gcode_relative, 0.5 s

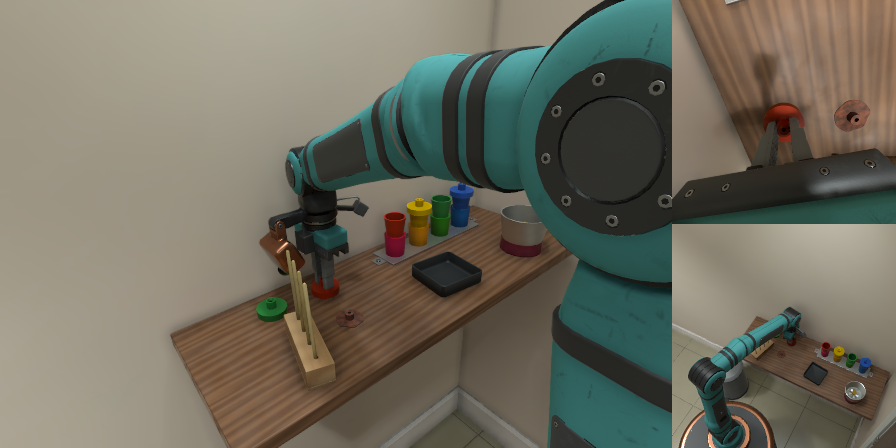R 621 -185 30, 0 0 -100, -100 9 0, 17. Base. Camera 93 217 458, 69 -58 -42, -66 -75 -6

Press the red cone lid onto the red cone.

G91 G1 X-5.7 Y-57.5 Z78.9 A0.0 B0.0 C0.0 S11.5
